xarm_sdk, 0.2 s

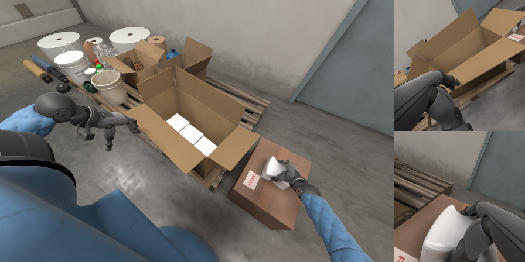R 751 -143 260, 9 33 -94, 100 0 9, 89, tips 18 -2 124, 29 103 124, 6 105 124, -19 114 116. L 364 437 538, -17 -1 -99, -99 0 17, 96, tips 17 13 122, 29 -106 124, 6 -107 125, -18 -107 121. Camera 295 44 990, 47 34 -82, 59 -81 0
right.set_servo_cartesian([751.2, -142.8, 259.7, 174.4, -19.2, 91.7])
right.set_gripper_position(792)
right.move_thumb(17.5, -2.0, 123.6)
right.move_index(28.8, 103.1, 124.3)
right.move_middle(5.6, 104.9, 124.1)
right.move_ring(-18.7, 113.8, 116.5)
left.set_servo_cartesian([364.1, 437.1, 538.3, 170.2, -0.3, -90.0])
left.set_gripper_position(850)
left.move_thumb(16.8, 12.6, 122.0)
left.move_index(29.1, -105.9, 123.5)
left.move_middle(5.6, -106.9, 124.6)
left.move_ring(-18.0, -107.0, 121.0)

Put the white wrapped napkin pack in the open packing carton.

right.set_servo_cartesian([745.9, -143.5, 253.6, 175.5, -19.0, 91.4])
right.set_gripper_position(637)
right.move_thumb(17.7, 23.2, 126.3)
right.move_index(27.9, 84.3, 128.4)
right.move_middle(5.6, 94.2, 125.3)
right.move_ring(-19.0, 111.6, 117.4)
left.set_servo_cartesian([364.2, 437.1, 538.2, 170.2, -0.3, -90.0])
